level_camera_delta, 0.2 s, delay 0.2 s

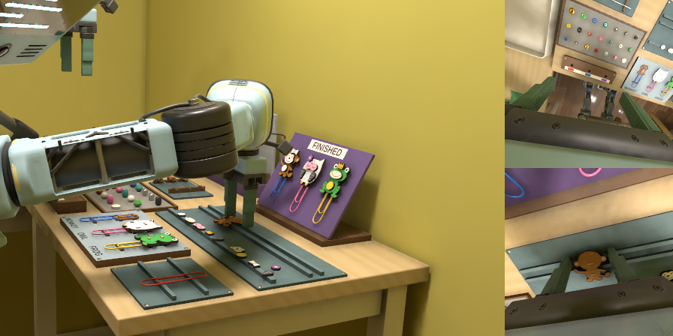R -8 334 1167, 0 100 1, 48 1 -88, 62. L -363 82 1339, 0 100 0, 57 0 -82, 110. Base. Camera 346, 1 20 98, 100 -5 0

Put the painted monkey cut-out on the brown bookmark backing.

R500498500500500500488 L500500500 B500500500
